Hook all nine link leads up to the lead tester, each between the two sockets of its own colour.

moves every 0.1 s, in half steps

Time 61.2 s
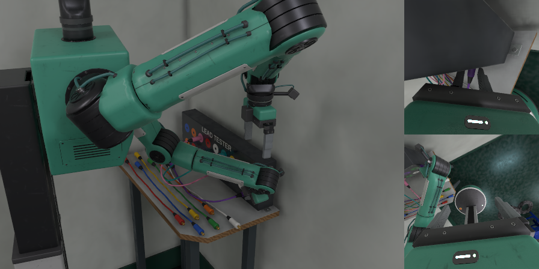C525 R536630512499600500530501405110e534529432 L541714588477567570534573441030e465660577

L519450445485524500500
L510458447475542499500e473514525
L495482461470550497500
L486502472467552498500
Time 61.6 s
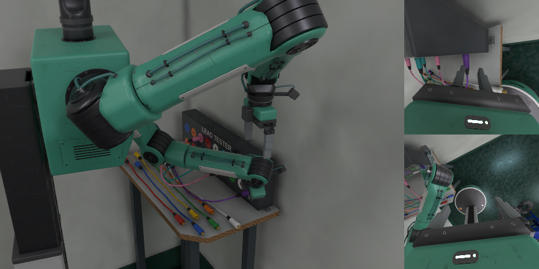C525 R536630512499600500530501405110e534529432 L543708578498580560514560421030e459663581

L484508476467552498500
L484510476467552498500
L482512478467552498500
L480510477467552498500
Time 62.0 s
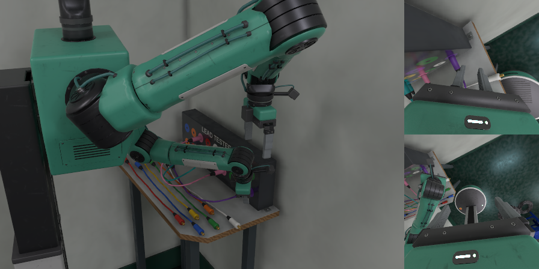C525 R536631512499600500530501405110e534529432 L540710573517590540485542411030e446667591

L478510476467552498500
L478510476467550498500
L478512476467550498500
L476512476467550498500
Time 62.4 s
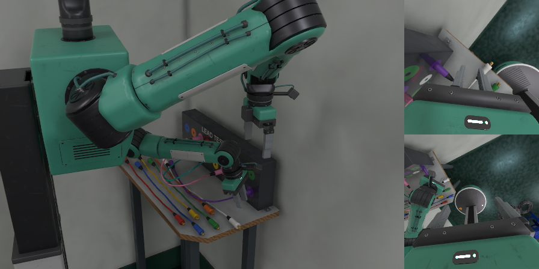C525 R536630512499600500530501405110e534529432 L535713567528596504447519417030e436668601

L474510475467552498500
L474510475467552498500
L474510477470550497500
L478508483473542498500
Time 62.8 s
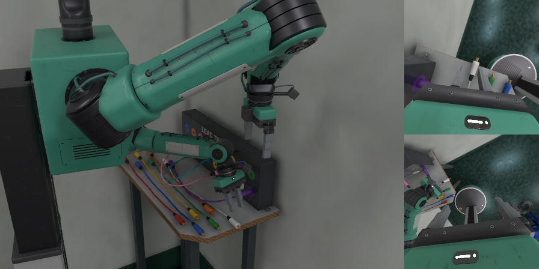C525 R536630513499600500530501405110e534529432 L530715562525593473420504440030e430665610

L483506488482528498500
L491502495488516498500
L495500496
hold
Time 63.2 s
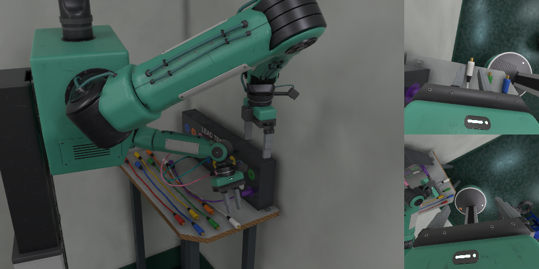C525 R536631513499600500530501405110e534529432 L529716561522590463415500448030e428664613

hold
hold
L497518501501502503500
L497538501
L497550501
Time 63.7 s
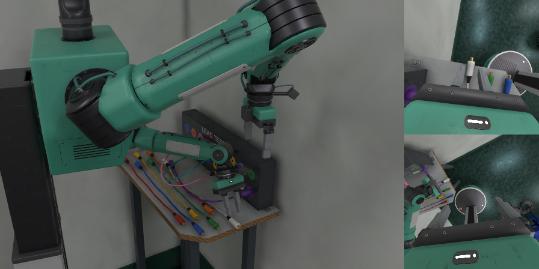C525 R536630513499600500530501405110e534529432 L529719561521591464414499449030e429665612

L496552499
L496542499
L498528499
L498514499
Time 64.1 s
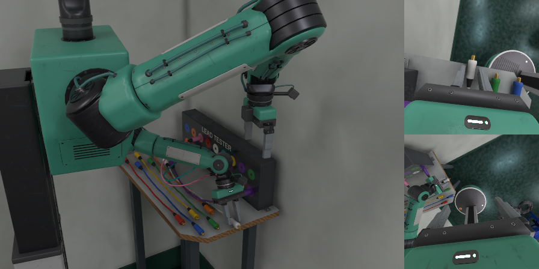C525 R536630513499600500530501405110e534529432 L529729561521591464414499449030e429666610

hold
hold
L498498499500500500470
hold
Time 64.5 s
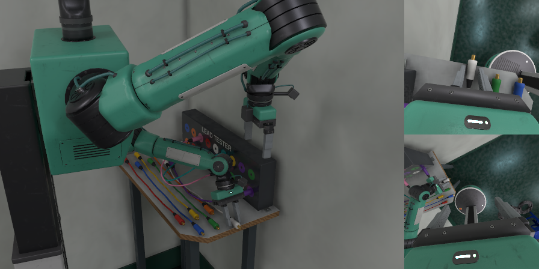C525 R536630513499600500530501405110e534529432 L528730561521591464414499449022e429666609

hold
hold
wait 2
L494480492500496500500
L485462481500490500500
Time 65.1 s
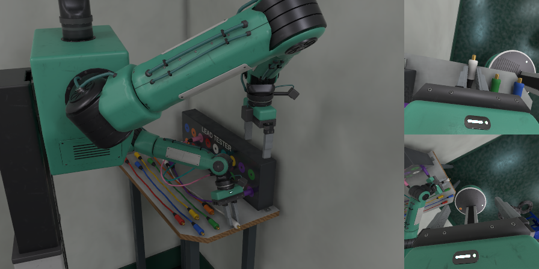C525 R536631513499600500530501405110e534529432 L528729561521591464415499448018e428666610

L453456475500484500500
L417460472501478498500
L391476474501476498500
L376492482500476500500
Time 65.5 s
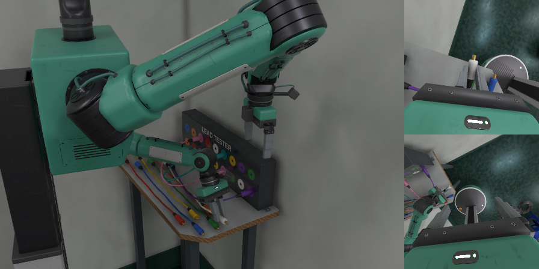C525 R536630512499600500530501405110e534529432 L513721555527591468423500436018e413667611

L368494494499474502500
L368484507500470500500
L392466531502458501500
L425450554502448501500
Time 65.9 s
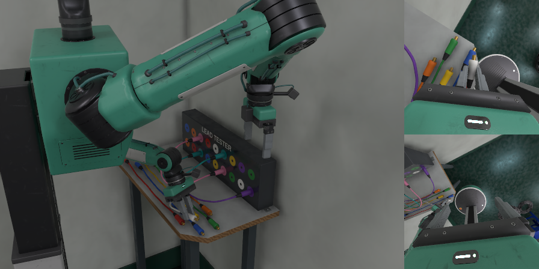C525 R536630513499600500530501405110e534529432 L487718557534591475441500419018e385663612

L480436578502442501500e437486487
L528430591500440500500e487506481
L570432591500442500500e537526476
L593438584502446501500
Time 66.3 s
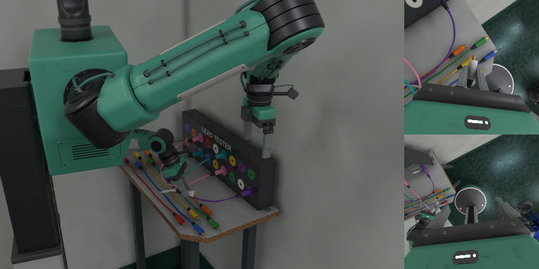C525 R536630513499600500530501405110e534529432 L490704575541591491479500402018e379663609

L607452579502446501500
L611472574502446501500
L608504571502448501500
L599538566503450499500
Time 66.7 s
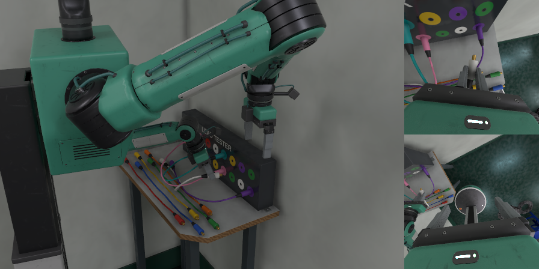C525 R536631513499600500530501405110e534529432 L510698589541591506514500401018e400671601

L581572555501452498500
L561590538501458498500
L540578521503472499500
L523554507502484501500
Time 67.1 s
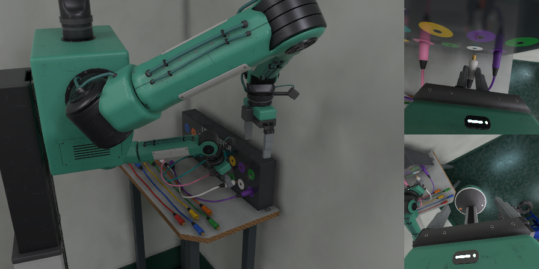C525 R536631513499600500530501405110e534529432 L527715601537591520546500411018e413674592

L510526501500492500500
hold
hold
hold
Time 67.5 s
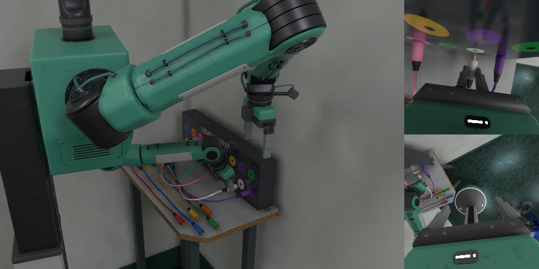C525 R536630512499600500530501405110e534529432 L528718601536591521550501413018e415675590

hold
hold
hold
hold
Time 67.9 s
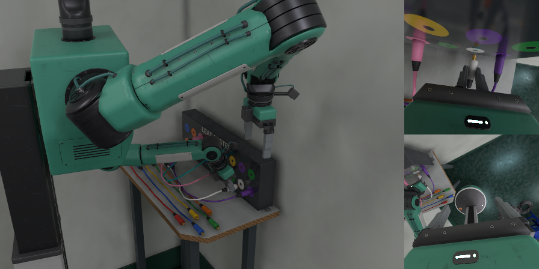C525 R536631512499600500530501405110e534529432 L528718601536591521549500413018e415675590

hold
hold
L499498502
L503496503
